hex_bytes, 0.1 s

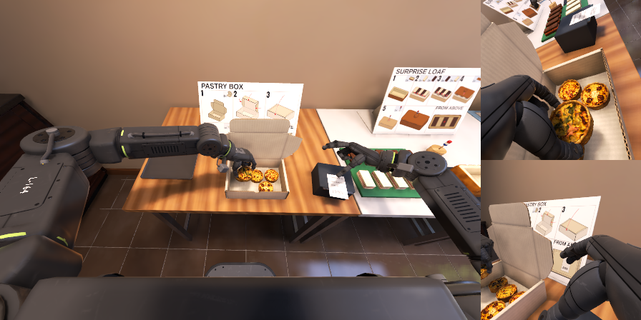R 299 417 315, -78 62 -4, -25 -26 93, 81, tips 13 -11 103, 20 89 104, 5 90 105, -8 34 56, -18 33 50. L 15 487 316, 6 99 -13, -90 0 -43, 33, tips 12 -9 104, 12 -70 105, 5 -38 53, -8 -35 47, -18 -35 43. Base. Head 0 53. Camera 586, 0 80 61, 100 0 0

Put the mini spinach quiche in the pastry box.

800800800800800800000800800800800800800800800800800800800800800800805802802800800800C7D800800800800800800800800800800800800800800800800800800800800
